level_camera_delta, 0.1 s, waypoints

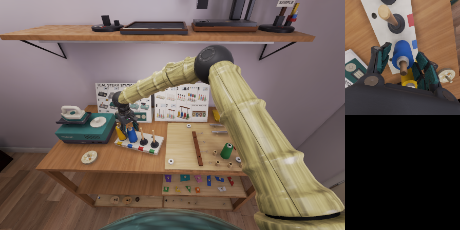R -263 621 561, 1 100 -2, -72 -1 -69, 63. Base. Camera 743, 0 66 75, 100 0 0

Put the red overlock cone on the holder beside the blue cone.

R505444499500502500500 B500500499
